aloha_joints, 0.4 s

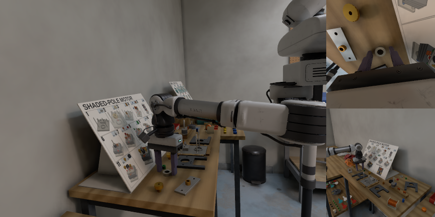R joints -83 95 83 105 84 95 82, 663 249 18, 0 0 -100, 97 -25 0, 47. Torso joints 549. Base. Camera 470 806 304, 32 -94 -13, -95 -31 -7
[-1.449, 1.655, 1.452, 1.829, 1.463, 1.664, 1.434, 0.43, 0.549, 0.000, 0.000, 0.000]

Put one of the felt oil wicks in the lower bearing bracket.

[-1.449, 1.655, 1.452, 1.828, 1.463, 1.663, 1.434, 0.26, 0.549, 0.000, 0.000, 0.000]
